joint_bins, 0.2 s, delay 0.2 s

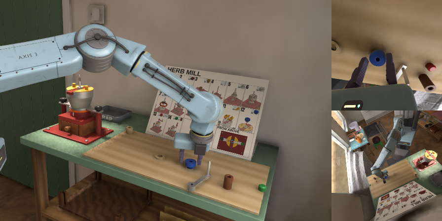R joints -18 71 -40 62 40 73 62, 744 59 36, 9 24 -97, 92 -38 0, 44. Torso joints 481. Base. Camera 410 -625 429, 29 91 -30, 96 -28 7

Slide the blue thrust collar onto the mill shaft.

128 128 128 128 128 128 128 154 128 128 128 128
